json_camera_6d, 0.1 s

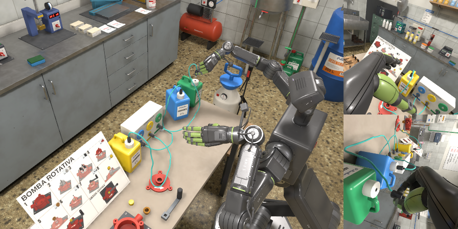R 155 -255 1708, -80 30 51, -22 65 -73, 3, tips 15 35 124, 15 61 126, 7 45 62, -10 43 56, -22 42 51. L 103 52 1114, -48 -11 87, 88 -13 46, 96, tips 15 12 123, 21 -106 124, 4 -106 125, -13 -107 122, -28 -104 102. Base. Camera 1180, 4 -75 -66
{"right": {"position": [0.155, -0.255, 1.708], "rotation": [0.552, 0.699, 0.454, -0.221, 0.648, -0.728], "gripper": 0.003, "thumb": [0.015, 0.035, 0.124], "index": [0.015, 0.061, 0.126], "middle": [0.007, 0.045, 0.062], "ring": [-0.010, 0.043, 0.056], "little": [-0.022, 0.042, 0.051]}, "left": {"position": [0.103, 0.052, 1.114], "rotation": [-0.060, -0.986, -0.157, 0.877, -0.127, 0.464], "gripper": 0.096, "thumb": [0.015, 0.012, 0.123], "index": [0.021, -0.106, 0.124], "middle": [0.004, -0.106, 0.125], "ring": [-0.013, -0.107, 0.122], "little": [-0.028, -0.104, 0.102]}, "base": [0.000, 0.000, 0.000]}

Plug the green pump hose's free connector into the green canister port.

{"right": {"position": [0.153, -0.246, 1.717], "rotation": [0.550, 0.677, 0.489, -0.223, 0.683, -0.695], "gripper": 0.000, "thumb": [0.017, 0.049, 0.120], "index": [0.017, 0.047, 0.121], "middle": [0.007, 0.045, 0.062], "ring": [-0.010, 0.043, 0.056], "little": [-0.022, 0.042, 0.051]}, "left": {"position": [0.103, 0.052, 1.114], "rotation": [-0.059, -0.986, -0.158, 0.876, -0.126, 0.465], "gripper": 0.096, "thumb": [0.015, 0.012, 0.123], "index": [0.021, -0.106, 0.124], "middle": [0.004, -0.106, 0.125], "ring": [-0.013, -0.107, 0.122], "little": [-0.028, -0.104, 0.102]}, "base": [0.000, 0.000, 0.000]}
